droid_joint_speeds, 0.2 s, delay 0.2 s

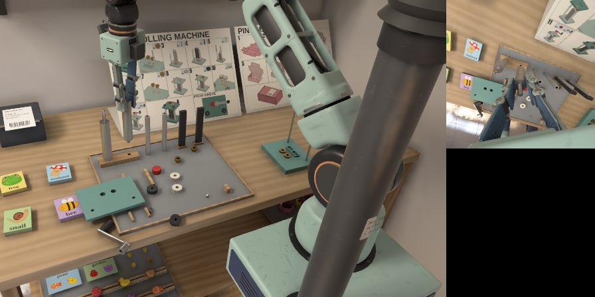R joints -12 45 10 67 -7 68 -13, 618 185 191, 0 0 -100, 57 -82 0, 24. Torso joints 416. Base. Camera -280 430 698, 70 -43 -57, -47 -88 9

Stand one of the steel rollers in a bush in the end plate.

[0.06, -0.19, 0.00, -0.12, 0.04, 0.29, -0.02, 0.99, 0.000, 0.000, 0.000, 0.00]
